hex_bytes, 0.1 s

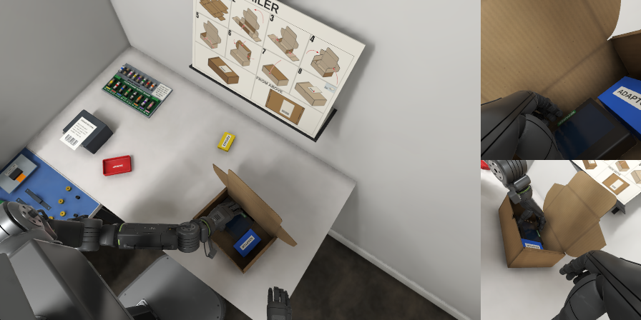R 87 981 -58, 2 98 17, 8 -17 98, 78, tips 12 -6 105, 18 85 106, 3 85 105, -11 85 102, -24 84 88. L -29 1082 212, 28 95 13, -68 29 -67, 79, tips 12 11 103, 17 -80 106, 3 -82 105, -10 -79 102, -23 -79 90. Base. Camera 1112, 0 93 37, 100 0 0

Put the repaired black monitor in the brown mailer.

80080080080080080008680080080080080080080080080080080080080080080080280E7EE7D080580F716800795804800830807800818804800800800800800800800800800
